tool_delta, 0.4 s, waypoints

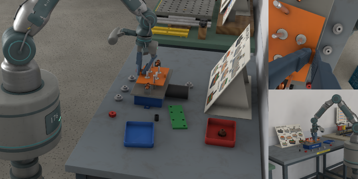R 43 837 1771, -8 100 2, -97 -8 22, 7. Base. Camera 941, 1 46 89, 100 -2 0

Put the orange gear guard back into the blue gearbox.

R501500500500500500512 B500500500
